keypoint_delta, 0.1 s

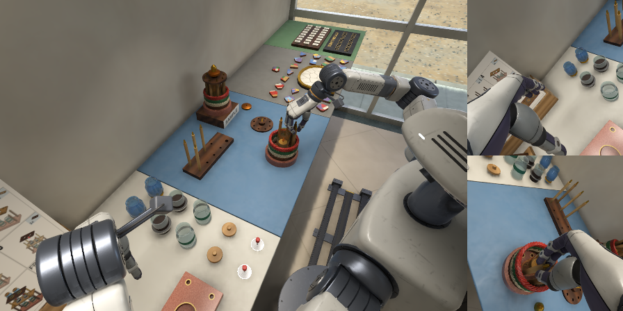R 221 626 699, 5 100 3, -99 5 -15, 5, tips 15 36 125, 24 58 125, 6 54 125, -10 41 64, -21 39 58. L -230 462 181, 0 100 0, 68 0 -73, 96, tips 15 12 123, 21 -106 124, 4 -106 125, -13 -107 122, -28 -104 102. Base. Camera 792, -2 74 67, 100 3 0

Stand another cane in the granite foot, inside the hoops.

R502501500494500500503500501t500502499i500498499m500499500r500500499l501500500 L500500500 B500500500
